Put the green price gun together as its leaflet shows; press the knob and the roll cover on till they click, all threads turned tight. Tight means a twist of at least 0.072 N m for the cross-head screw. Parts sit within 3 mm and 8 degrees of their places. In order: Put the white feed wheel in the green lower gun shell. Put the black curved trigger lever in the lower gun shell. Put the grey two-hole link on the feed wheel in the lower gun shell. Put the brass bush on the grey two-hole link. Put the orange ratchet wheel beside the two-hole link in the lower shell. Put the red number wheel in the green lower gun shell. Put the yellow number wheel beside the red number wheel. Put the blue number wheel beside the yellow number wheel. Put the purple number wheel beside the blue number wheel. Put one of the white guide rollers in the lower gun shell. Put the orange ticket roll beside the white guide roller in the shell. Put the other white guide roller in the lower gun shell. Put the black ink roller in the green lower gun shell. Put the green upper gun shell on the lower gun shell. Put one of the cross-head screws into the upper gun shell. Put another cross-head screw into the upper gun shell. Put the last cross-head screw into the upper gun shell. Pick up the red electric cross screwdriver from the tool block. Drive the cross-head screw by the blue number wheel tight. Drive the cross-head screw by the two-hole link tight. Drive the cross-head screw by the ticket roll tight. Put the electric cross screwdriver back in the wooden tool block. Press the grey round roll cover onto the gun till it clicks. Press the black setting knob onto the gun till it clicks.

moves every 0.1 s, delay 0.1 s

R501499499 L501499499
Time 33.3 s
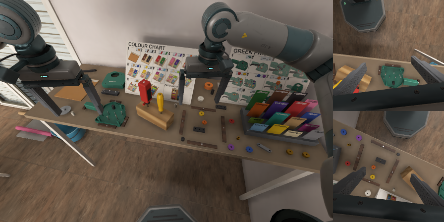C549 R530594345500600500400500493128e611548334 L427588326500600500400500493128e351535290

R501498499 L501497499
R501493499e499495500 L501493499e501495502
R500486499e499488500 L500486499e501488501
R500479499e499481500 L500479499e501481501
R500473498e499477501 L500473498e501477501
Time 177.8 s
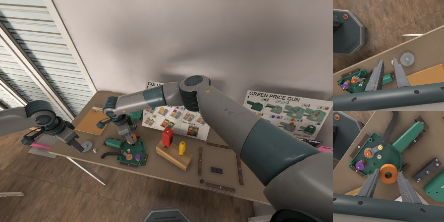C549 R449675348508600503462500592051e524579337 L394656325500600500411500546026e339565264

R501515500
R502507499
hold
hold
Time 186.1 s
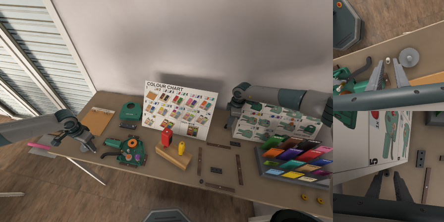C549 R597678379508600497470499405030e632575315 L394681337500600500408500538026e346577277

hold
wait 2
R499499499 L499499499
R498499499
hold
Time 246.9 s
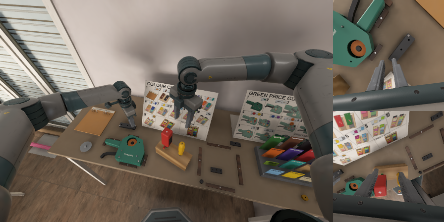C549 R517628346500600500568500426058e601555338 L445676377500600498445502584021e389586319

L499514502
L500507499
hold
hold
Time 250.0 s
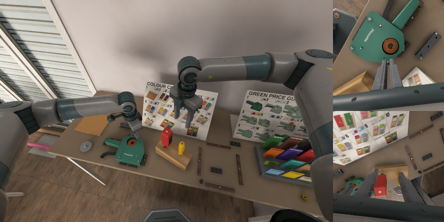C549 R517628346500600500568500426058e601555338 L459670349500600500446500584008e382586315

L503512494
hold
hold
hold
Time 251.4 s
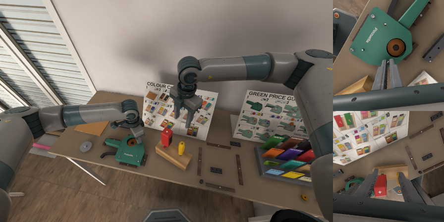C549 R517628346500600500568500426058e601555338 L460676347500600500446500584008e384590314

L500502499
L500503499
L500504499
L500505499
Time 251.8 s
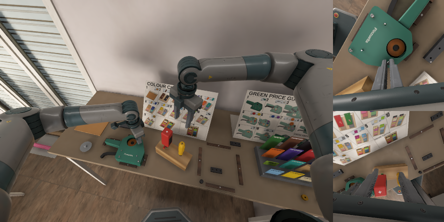C549 R517628346500600500568500426058e601555338 L460678347500600500446500584008e384591314

L500505499
hold
hold
hold
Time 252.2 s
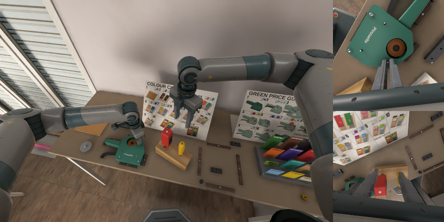C549 R517628346500600500568500426058e601555338 L460679347500600500446500584008e384592314

hold
L500499499500500500510
L500499499500500500505
hold
hold
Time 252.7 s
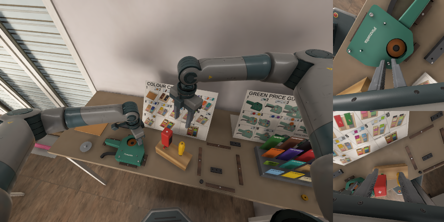C549 R517628346500600500568500426058e601555338 L460679348500600500446500584013e384592314

R500497499500497500500 L500493499
R500494499500491500500 L499481499e497488504
R499489498500482500500 L491470499
R497484497500474500500 L476463498
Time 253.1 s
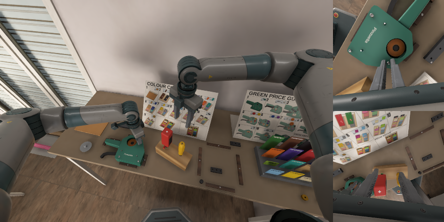C549 R517627346500600500572500430058e601554338 L460676347500600500446500584013e383588314

R493481495500468500500 L457464497500500500515
R490481493500465500500 L439471496
R486483491500463500500 L427481496
R484486491500463500500 L422489496e450480458
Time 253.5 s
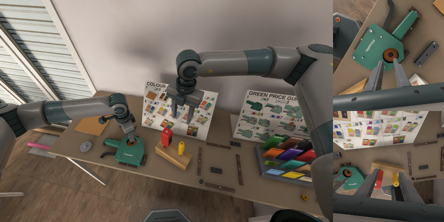C549 R514621345500600500592500461058e598551339 L444665347500600500446500584028e368580306

R483489490500463500500 L420495497e454479457
R482493489500463500500 L421500496
R483498489500463500500 L421505497
R483503489500463500500 L422509497
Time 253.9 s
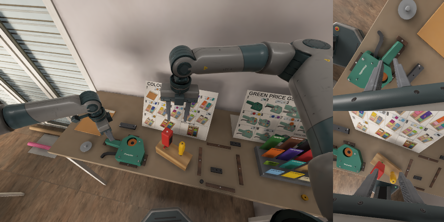C549 R509618342500600500600500505058e593550342 L418664346500600500446500584028e353574290

R484508489500463500500e482505506 L423514498
R485512490500463500500e483506505 L426520499e486497477
R488515491500463500500e486508504 L435527499e488501477
R490517493499464501500e489511503 L449532499e494504487
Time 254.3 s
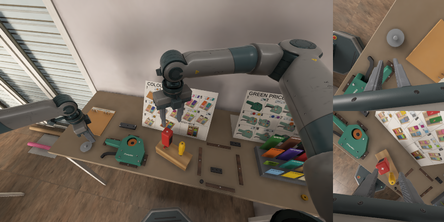C549 R503621339501600500588499547058e587551344 L392669346500600500446501584028e346572279

R494517495499467501500 L466531499e499511493
R497516496500471500500 L482526499
R499513497500477500500 L494517499
R499511498500484500500 L500509499
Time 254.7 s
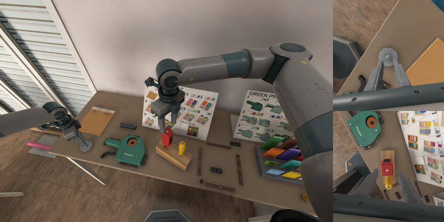C549 R501627337500600500564500577058e585554344 L380680346500600500446500584028e346575277

R500508498500491501500
L501500499
hold
hold
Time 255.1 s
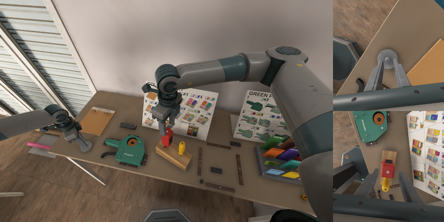C549 R500629337500600500555500583058e585556344 L380681346500600500446500584028e346576277

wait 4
L502498499
hold
hold
hold
R500507498
R499515497500499500500
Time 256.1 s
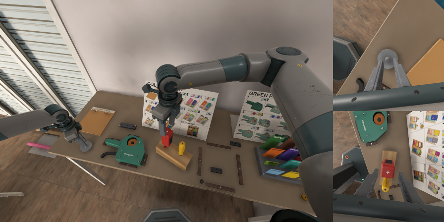C549 R500629337500600500555500583058e585556344 L380681346500600500446500584028e346576277

R499526497
R500532498
R501537499
R502537499
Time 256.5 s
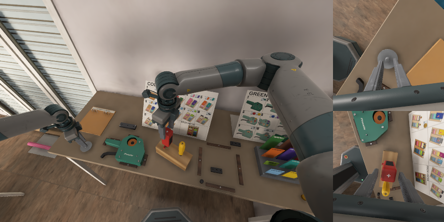C549 R499638337500600500555500584058e584563344 L380681346500600500446500584028e346576277

R502534498
R502528498
R501521499501500500500
R501514499
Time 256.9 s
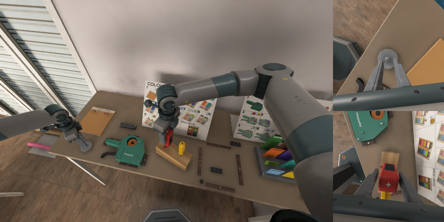C549 R500650336500600499555501584058e583570342 L380681346500600500446500584028e346576277

R501508499
hold
hold
R501499499500500500460
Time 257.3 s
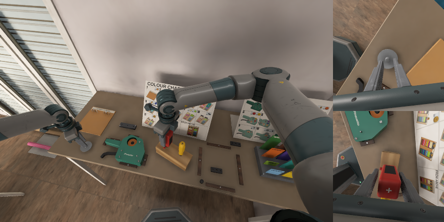C549 R500653336500600500555500584058e583571342 L380681346500600500446500584028e346576277

R501499499500500500460
R501499499500500500460
R501499499500500500490
R501499499500500500490
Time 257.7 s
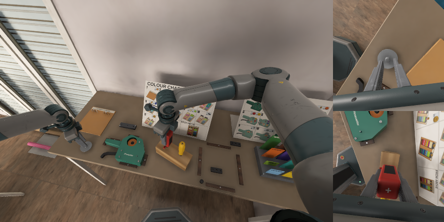C549 R500653337501600500555499584042e583571342 L380681346500600500446500584028e346576277

R501499499500500501490
hold
hold
hold
hold
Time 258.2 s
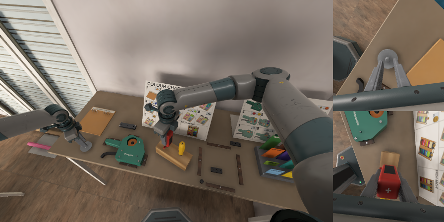C549 R500653337500600500555500584042e583571342 L380681346500600500446500584028e346576277

hold
R500487499
R500475499e500483503
R501464499
R501458498500500500500
R500456498
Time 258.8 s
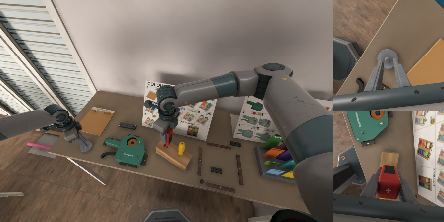C549 R500645336500600500555500584042e584565343 L380681345500600500446500584028e346576277

R497455497
R486459493
R471464486
R452475478
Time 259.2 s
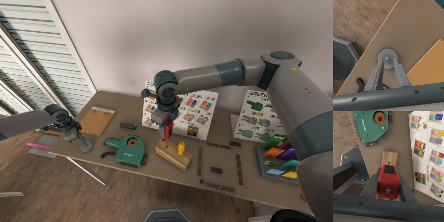C549 R497631335500600500555500584042e579557345 L380681346500600500446500584028e346576277

R439488471e433494508 L500499499
R433503467e424503504
R434515468
R446525472
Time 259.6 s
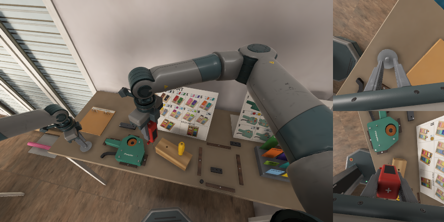C549 R477628326501600500555500584042e555557347 L380681346500600500446500584028e346576277

R461530479
R477529487
R489523493
R497514497
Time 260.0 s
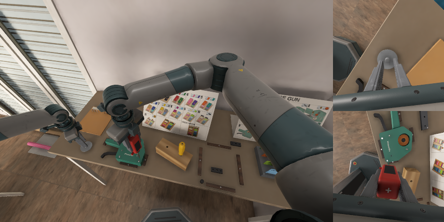C549 R464638320501600500555500584042e544564345 L381681346500600500446500584028e347576277

hold
hold
hold
hold
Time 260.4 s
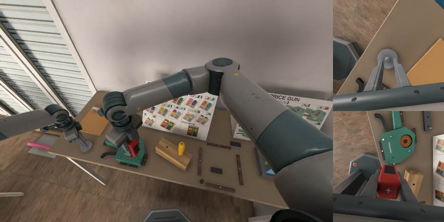C549 R463641319500600500555500584042e543565345 L381681346500600500446500584028e346576277

hold
hold
R502498499
hold
R502498499
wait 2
R502500498
R501502498
R501503498
